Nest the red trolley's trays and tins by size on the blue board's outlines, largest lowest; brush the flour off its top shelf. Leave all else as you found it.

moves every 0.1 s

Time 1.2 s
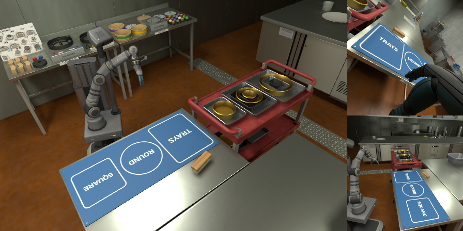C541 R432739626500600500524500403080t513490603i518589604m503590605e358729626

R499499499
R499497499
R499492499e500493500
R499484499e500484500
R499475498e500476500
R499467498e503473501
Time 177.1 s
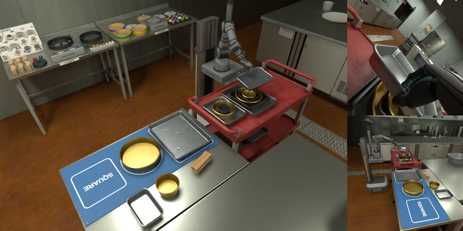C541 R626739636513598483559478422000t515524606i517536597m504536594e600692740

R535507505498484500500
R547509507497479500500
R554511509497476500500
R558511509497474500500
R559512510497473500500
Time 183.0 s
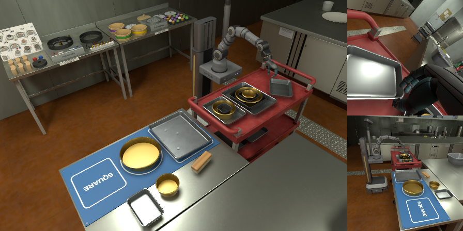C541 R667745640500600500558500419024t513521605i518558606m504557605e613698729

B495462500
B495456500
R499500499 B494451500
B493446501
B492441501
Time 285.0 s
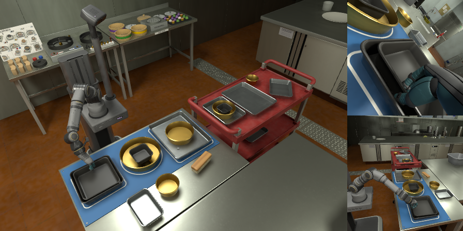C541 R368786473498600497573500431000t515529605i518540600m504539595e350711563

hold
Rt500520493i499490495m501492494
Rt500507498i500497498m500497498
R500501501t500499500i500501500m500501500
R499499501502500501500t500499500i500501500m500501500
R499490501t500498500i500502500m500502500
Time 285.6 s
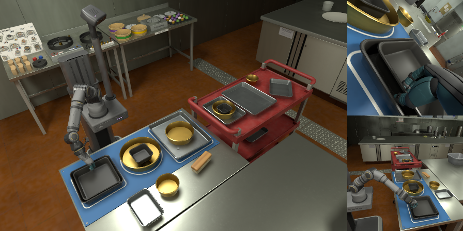C541 R368786473497600498573501431001t516527606i518542600m504540595e350711563

R499480500t500498500m500502501
R500468500t499493499i501508502m499508504
R500459500500501500500t498492499i500515504m499512507
R499447502500505499500t497494498i500514504m499512507
R498437503501509499500t497497499i500508503m500509506
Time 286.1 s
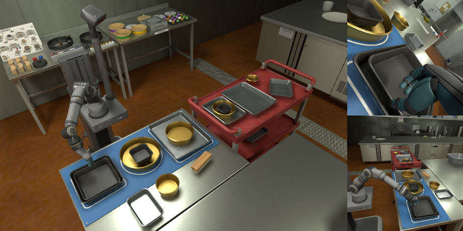C541 R368773473497600499571501430023t514519604i518557604m503552602e351709565

R497428505501512498500t498501500m500506504
R496425505501513498500i500500501
R496433505500512498500t500502500m500502501
R497445504500510498500
R498464502500507499500m500501500
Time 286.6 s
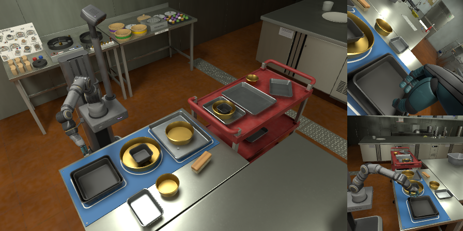C541 R367749475499600499560500420024t513521604i518557605m503557605e351703572

R499480501
hold
hold
hold
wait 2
B500502500
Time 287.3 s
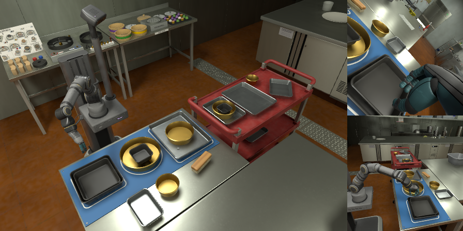C541 R367745475500600500558500419024t513521604i518557605m503557605e351702573

B500506500
B500510500
B500515500
B500519500
B500524500
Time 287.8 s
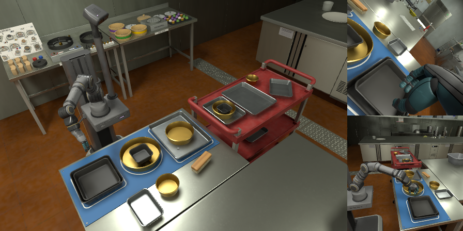C541 R370745478500600500558500419024t513521604i518557605m503557605e356702576

B500528500
B500532500
B500536500
B500540500
B501545500
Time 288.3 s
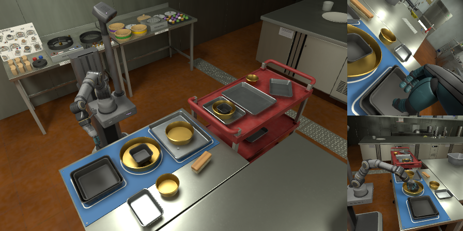C541 R384745488500600500558500419024t513521604i518557605m503557605e369702586

B501548500
B500552500
B500555500
B500559500
B501561500
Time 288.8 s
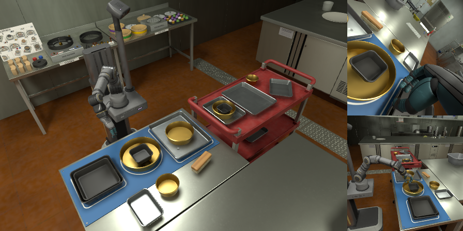C541 R405745503500600500558500419024t513521604i518557605m503557605e390702601

B500564500
B500567500
B500570500
B501573500
B501575500
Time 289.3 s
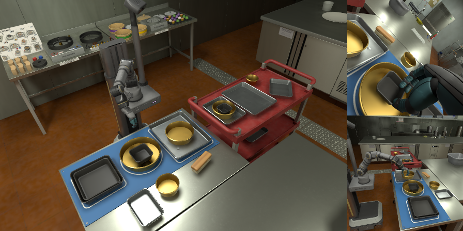C541 R432745523500600500558500419024t513521604i518557605m503557605e417702621

B500577500
B500578500
B500579500
B501581500
B501582500
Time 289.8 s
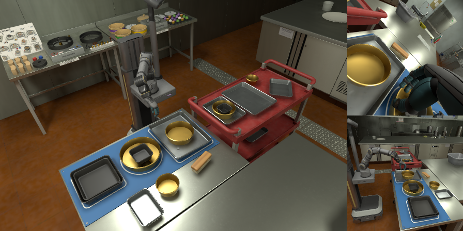C541 R464745546500600500558500419024t513521604i518557605m503557605e448702644

B501583500
B500583500
B500584500
B500584500
B501583500
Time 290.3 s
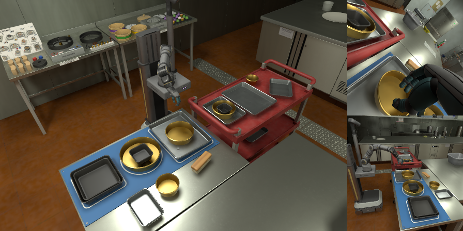C541 R494745568500600500558500419024t513521604i518557605m503557605e482702668

B501583499
B500582499
B500582500
B500580500
B501579500
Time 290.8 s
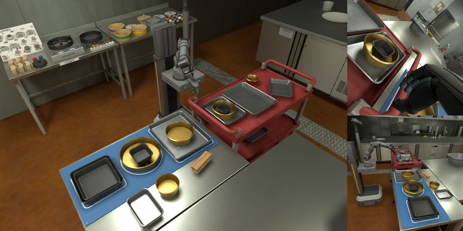C541 R530745594500600500558500419024t513521604i518557605m503557605e514702692

B500577500
B500576500
B500574500
B501571500
B501568500
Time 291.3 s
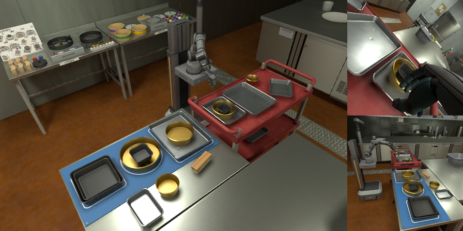C541 R557745614500600500558500419024t513521604i518557605m503557605e544702714

B500566500
B500564500
B500560500
B501557500
B500553500
